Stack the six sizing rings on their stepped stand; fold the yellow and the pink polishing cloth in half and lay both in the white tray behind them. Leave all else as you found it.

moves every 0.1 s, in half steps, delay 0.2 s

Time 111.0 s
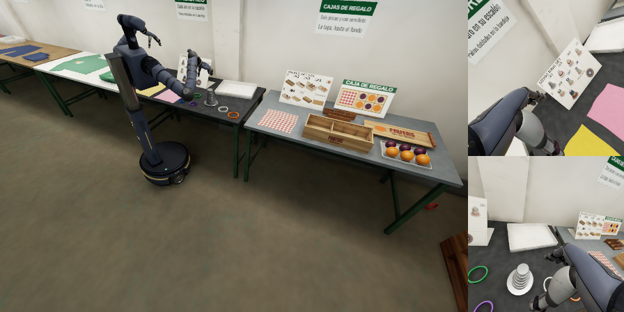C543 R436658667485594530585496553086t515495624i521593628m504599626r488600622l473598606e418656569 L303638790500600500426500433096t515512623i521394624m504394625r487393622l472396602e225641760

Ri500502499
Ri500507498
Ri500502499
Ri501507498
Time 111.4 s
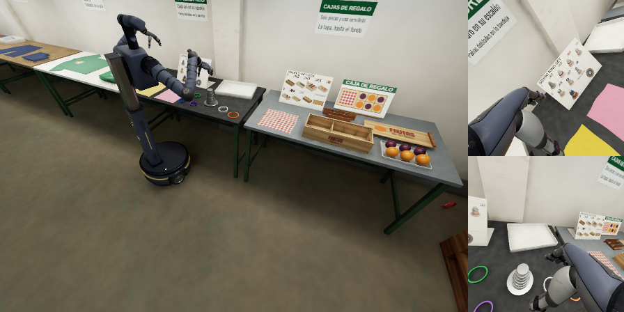C543 R436658667485594530585496553086t515495624i521593628m504599626r488600622l473598606e418656569 L303638790500600500426500433096t515512623i521394624m504394625r487393622l472396602e225641760

Ri500502499
Ri500506498
Ri500502499
Ri500506498
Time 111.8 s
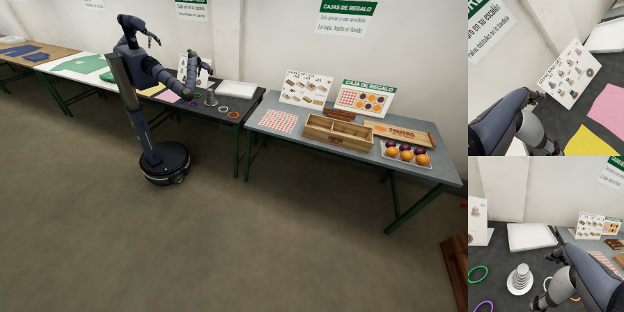C543 R436658667485594530585496553086t515495624i521593628m504599626r488600622l473598606e418656569 L303638790500600500426500433096t515512623i521394624m504394625r487393622l472396602e225641760

Ri500502499
Ri501506498
Ri500502499
Ri501507498
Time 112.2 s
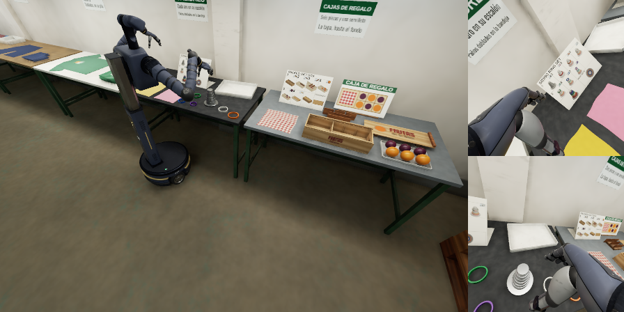C543 R436658667485594530585496553086t515495624i520593628m504599626r488600622l473598606e418656569 L303638790500600500426500433096t515512623i521394624m504394625r487393622l472396602e225641760

Ri500502499
Ri500507498
Ri500502499
Ri500506498
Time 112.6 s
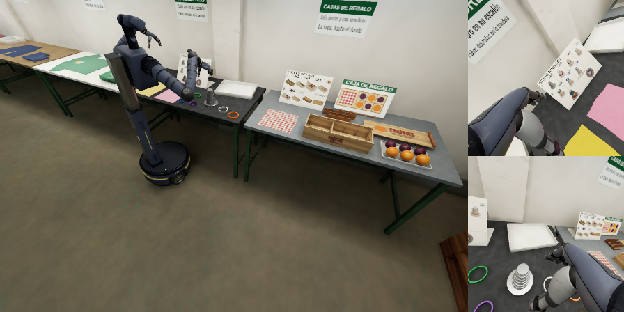C543 R436658667485594530585496553086t515495624i521593628m504599626r488600622l473598606e418656569 L303638790500600500426500433096t515512623i521394624m504394625r487393622l472396602e225641760

Ri500502499
Ri500506498
Ri500502499
Ri501507498
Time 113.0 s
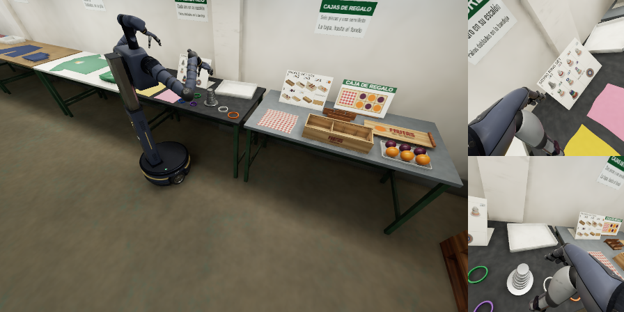C543 R436658667485594530585496553085t515495624i520592628m504599626r488600622l473598606e418656569 L303638790500600500426500433096t515512623i521394624m504394625r487393622l472396602e225641760

Ri500502499
Ri501507498
Ri500502499
Ri500506498
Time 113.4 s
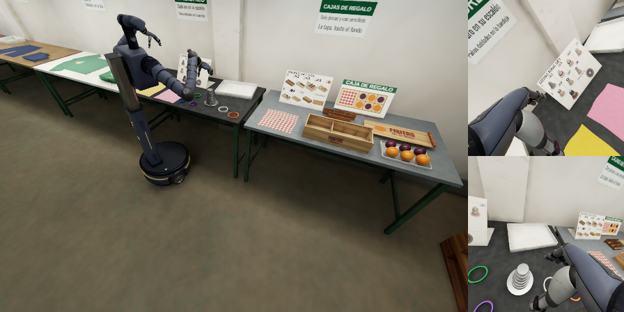C543 R436658667485594530585496553086t515495624i521593628m504599626r488600622l473598606e418656569 L303638790500600500426500433096t515512623i521394624m504394625r487393622l472396602e225641760

Ri500502499
Ri500506498
Ri500502499
Ri500506498
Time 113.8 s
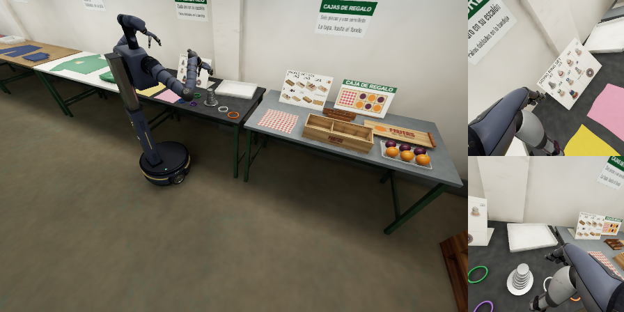C543 R436658667485594530585496553086t515495624i521593628m504599626r488600622l473598606e418656569 L303638790500600500426500433096t515512623i521394624m504394625r487393622l472396602e225641760

Ri500502499
Ri501507498
Ri500502499
Ri501507498
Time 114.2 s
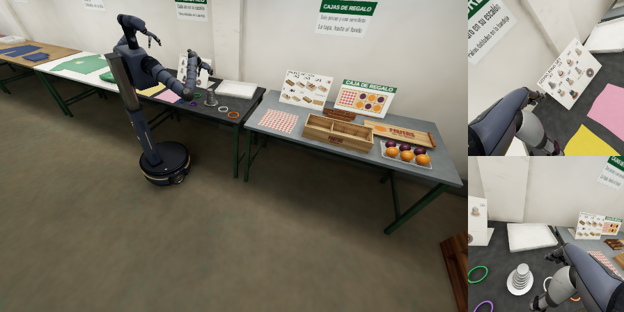C543 R436658667485594530585496553085t515495624i520592628m504599626r488600622l473598606e418656569 L303638790500600500426500433096t515512623i521394624m504394625r487393622l472396602e225641760

Ri500502499
Ri500507498
Ri500502499
Ri500506498
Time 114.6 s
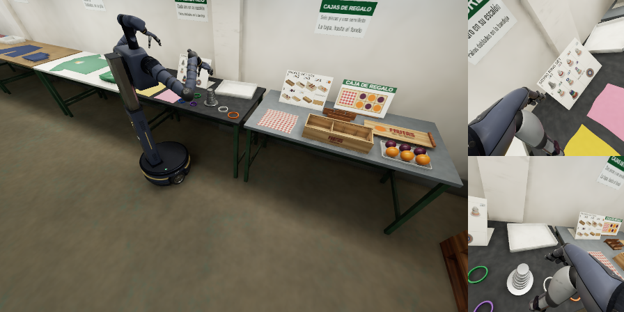C543 R436658667485594530585496553086t515495624i521593628m504599626r488600622l473598606e418656569 L303638790500600500426500433096t515512623i521394624m504394625r487393622l472396602e225641760

Ri500502499
Ri501506498
Ri500502499
Ri500506498
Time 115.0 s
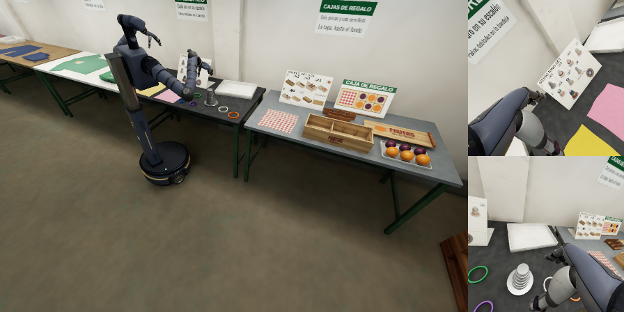C543 R436658667485594530585496553086t515495624i520593628m504599626r488600622l473598606e418656569 L303638790500600500426500433096t515512623i521394624m504394625r487393622l472396602e225641760

Ri500502499
Ri500507498
Ri500502499
Ri501507498
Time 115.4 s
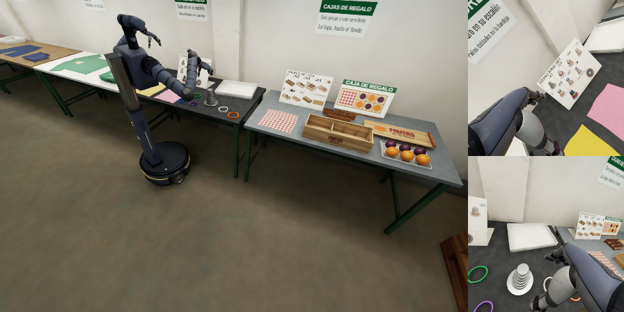C543 R436658667485594530585496553086t515495624i520593628m504599626r488600622l473598606e418656569 L303638790500600500426500433096t515512623i521394624m504394625r487393622l472396602e225641760

Ri500502499
Ri501506498
Ri500502499
Ri500506498
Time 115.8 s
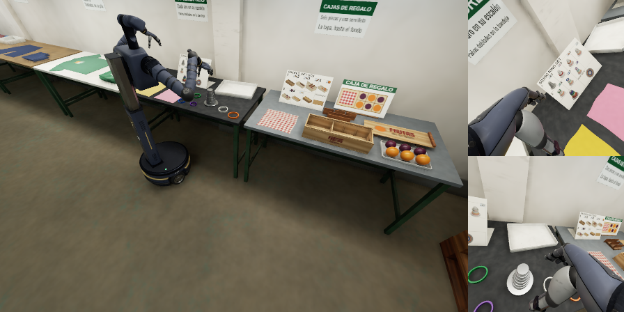C543 R436658667485594530585496553086t515495624i521593628m504599626r488600622l473598606e418656569 L303638790500600500426500433096t515512623i521394624m504394625r487393622l472396602e225641760

Ri500502499
Ri500506498
Ri500502499
Ri500507498
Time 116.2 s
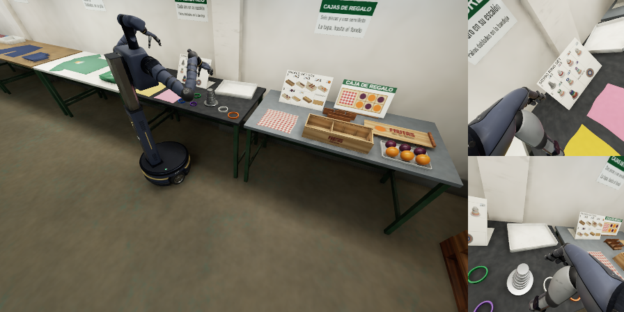C543 R436658667485594530585496553086t515495624i521593628m504599626r488600622l473598606e418656569 L303638790500600500426500433096t515512623i521394624m504394625r487393622l472396602e225641760

Ri500502499
Ri501507498
Ri500502499
Ri501507498
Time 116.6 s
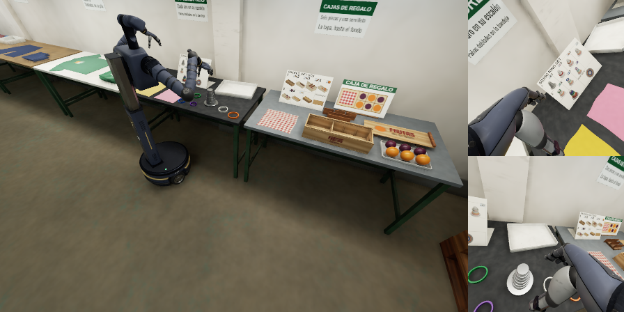C543 R436658667485594530585496553085t515495624i520592628m504599626r488600622l473598606e418656569 L303638790500600500426500433096t515512623i521394624m504394625r487393622l472396602e225641760

Ri500502499
Ri500506498
Ri500502499
Ri500506498
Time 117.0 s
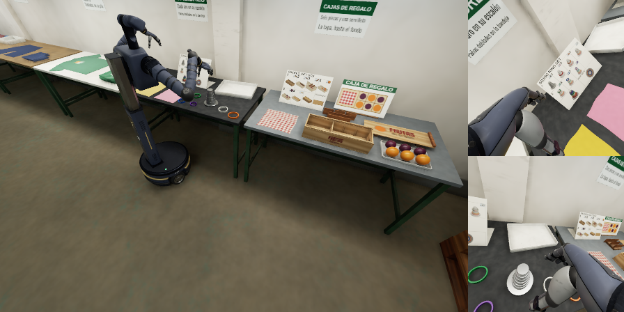C543 R436658667485594530585496553086t515495624i521593628m504599626r488600622l473598606e418656569 L303638790500600500426500433096t515512623i521394624m504394625r487393622l472396602e225641760

Ri500502499
Ri501506498 B500500498
Ri500502499 B500500493
Ri500507498 B500500485
Ri500502499 B500500477
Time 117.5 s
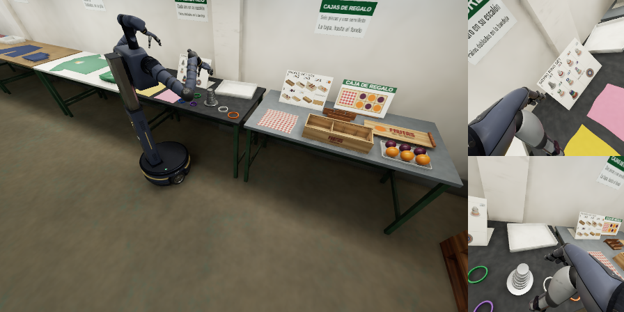C543 R436658666485594530585496553086t515495624i521593628m504599626r488600622l473598606e418656569 L303638790500600500426500433096t515512623i521394624m504394625r487393622l472396602e225641760

R501500497i500507498 B500500470
Ri500502499 L502500499 B500500464
Ri501506498 L502500499 B500500457
Ri500502499 B500500451
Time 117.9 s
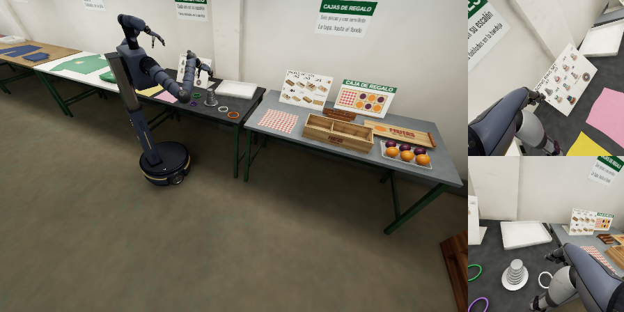C543 R437658656488594531589496546086t515495624i520593628m504599626r488600622l473598606e413656562 L314638790500600500421500439096t515512623i521394624m504394625r487393622l472396602e232641765

Ri501506498 L502500499 B500500445
R501500497i500502499 B500500439
Ri500507498 L502498499 B500500434
Ri500502499 B500500430
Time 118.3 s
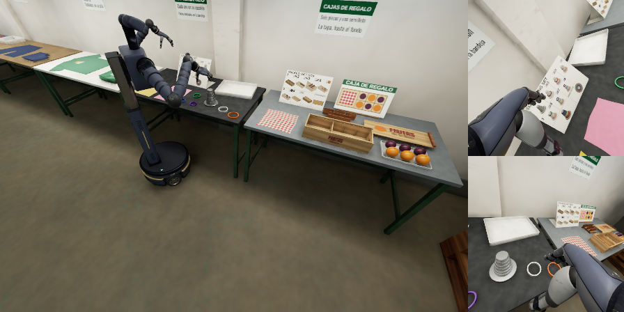C543 R437658636493594533595496532086t515495624i521593628m504599626r488600622l473598606e400656548 L336638787500600500413500451096t515512623i521394624m504394625r487393622l472396602e250641774

Ri500507498 B500500426
Ri500502499 B500500422
Ri500506498 B500500419
R499500498i500502499 L502500499 B500500417
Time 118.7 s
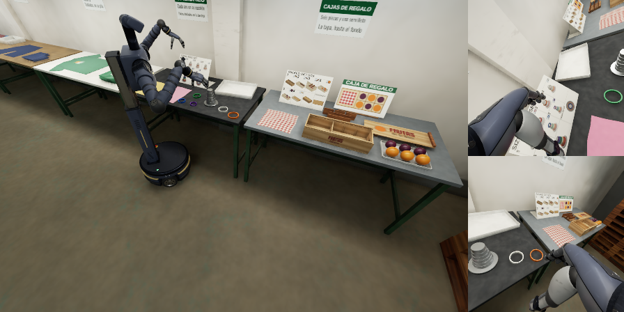C543 R433658608500594534599496512086t515495624i521593628m504599626r488600622l473598606e378656530 L365638777500600500404500471096t515512623i521394624m504394625r487393622l472396602e278641782

Ri501506498 B500500415
Ri500502499 B500500414
Ri501506498 B500500414
Ri500502499 B500500414
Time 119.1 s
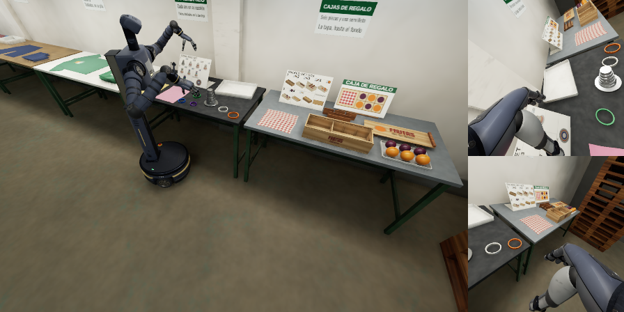C543 R419658577508594533599496487086t515495624i521593628m504599626r488600622l473598606e347656516 L396638758500600500400500495096t515512623i521394624m504394625r487393622l472396602e312640784

Ri500507498 B500500415
Ri500502499 B500500416
Ri500507498 B500500418
Ri500502499 B500500421
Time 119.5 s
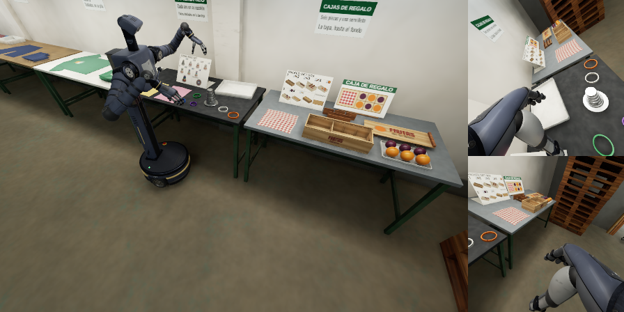C543 R399658550516594530593496463086t515495624i521593628m504599626r488600622l473598606e313656509 L421638731500600500402500520096t515512623i521394624m504394625r487393622l472396602e346640778

R500500500i500507498 L498500501 B500500425
Ri500502499 B500500429
Ri501506498 B500500433
Ri500502499 B500500438
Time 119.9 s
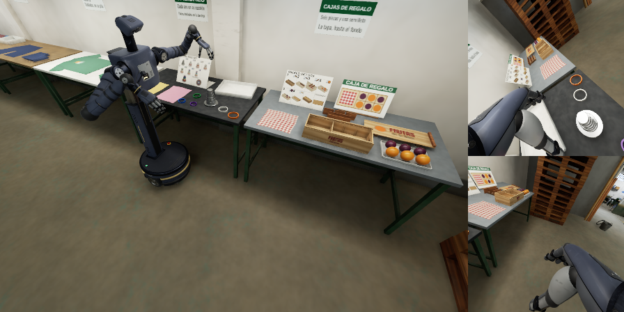C543 R374658531522594525582496442086t515495624i520593628m504599626r488600622l473598606e281656510 L438638702500600500409500542096t515512623i521394624m504394625r487393622l472396602e376640764

Ri501506498 B500500444
R501500502i500502499 B500500450
Ri500506498 L499500503 B500500456
Ri500502499 B500500462
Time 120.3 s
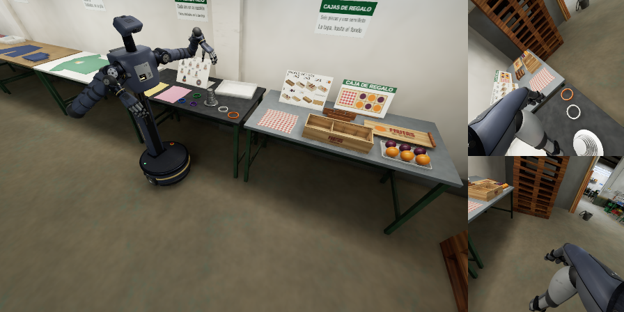C543 R351658520527594520569496427086t515495624i521593628m504599626r488600622l473598606e252656519 L446638675500600500419500559096t515512623i521394624m504394625r487393622l472396602e401641745

Ri500507498 B500500469
Ri500502499 B500500476
R501500502i501507498 B500500483
R503500501i500502499 L499500503 B500500491
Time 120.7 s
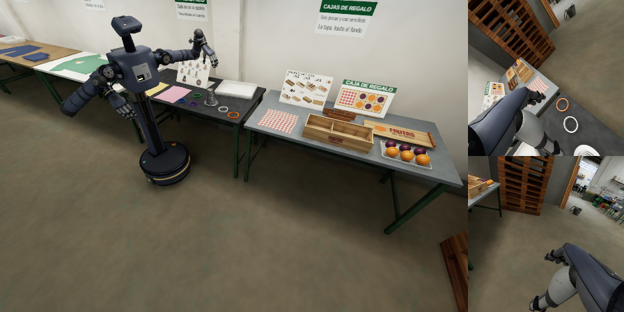C543 R339658516528594518562496422086t515495624i520593628m504599626r488600622l473598606e242656523 L448638662500600500425500566096t515512623i521394624m504394625r487393622l472396602e408641737

Ri500506498
Ri500502499
Ri500506498
Ri500502499
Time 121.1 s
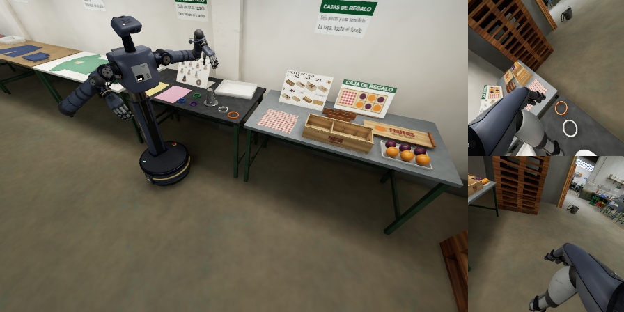C543 R337658515529594517560496420086t515495624i520593628m504599626r488600622l473598606e238656525 L448638659500600500427500568096t515512623i521394624m504394625r487393622l472396602e411641734

Ri501506498
Ri500502499
Ri501507498
Ri500502499
Ri500507498
Ri500502499
Ri500507498
Ri500502499 B502500496
Ri500506498 B506500488
